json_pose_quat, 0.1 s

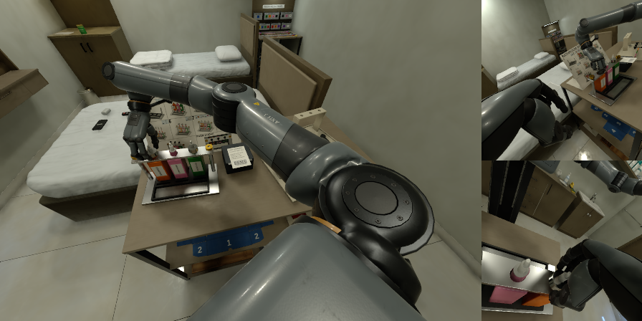R 628 -47 164, -1 1 -100, -66 75 1, 39, tips 17 19 123, 26 75 125, 6 74 124, -13 40 67. L 618 356 304, -16 -30 -94, -68 72 -12, 12, tips 17 -26 124, 25 -67 125, 6 -44 75, -13 -40 66. Base. Head -38 48. Camera 113 -48 565, 53 -41 -74, -61 -79 0
{"right": {"position": [0.628, -0.047, 0.164], "rotation": [0.001, 0.354, -0.935, -0.008], "gripper": 0.039, "thumb": [0.017, 0.019, 0.123], "index": [0.026, 0.075, 0.125], "middle": [0.006, 0.074, 0.124], "ring": [-0.013, 0.040, 0.067]}, "left": {"position": [0.618, 0.356, 0.304], "rotation": [0.132, 0.355, -0.919, 0.114], "gripper": 0.012, "thumb": [0.017, -0.026, 0.124], "index": [0.025, -0.067, 0.125], "middle": [0.006, -0.044, 0.075], "ring": [-0.013, -0.040, 0.066]}, "base": [0.000, 0.000, 0.000], "head": [-0.662, 0.837]}

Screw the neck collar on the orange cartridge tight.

{"right": {"position": [0.628, -0.047, 0.165], "rotation": [0.001, 0.379, -0.925, 0.003], "gripper": 0.040, "index": [0.027, 0.076, 0.124]}, "left": {"position": [0.617, 0.356, 0.304], "index": [0.026, -0.066, 0.125], "middle": [0.006, -0.043, 0.075]}}
